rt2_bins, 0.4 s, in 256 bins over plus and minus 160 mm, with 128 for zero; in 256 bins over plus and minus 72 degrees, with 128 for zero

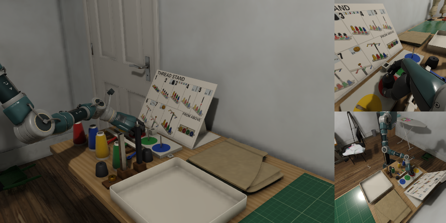R 593 -418 832, 67 -3 -74, -1 -100 3, 47, tips 15 16 124, 24 78 126, 7 78 125, -10 41 65, -22 40 58. Base. Camera -473 -1095 1384, 84 41 -35, 43 -90 -2

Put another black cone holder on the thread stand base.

0 119 127 165 128 128 125 116 128 127 128 128 129 128 128 129 128 128 127 128 129 127 130 128 128 128
